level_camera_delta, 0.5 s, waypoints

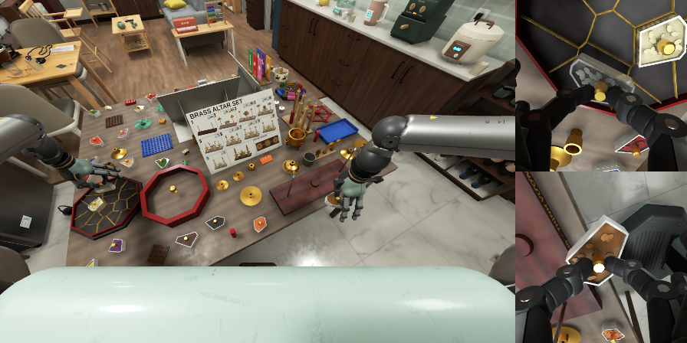R 304 584 276, 1 100 -3, 16 -3 -99, 8, tips 0 -16 144, 23 77 145, 0 10 147, -23 77 145. L -674 636 368, 2 100 2, -76 3 -65, 8, tips 0 13 144, 23 -79 145, 0 -13 146, -23 -79 145. Base. Head 0 56. Camera 726, 0 83 56, 100 0 0

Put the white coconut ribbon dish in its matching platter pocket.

R500500500500500500492t500510496i500500500m500484493r500500500 L499526498502502498492t500490496i500500500m500516493r500500500 B500500500 E501499
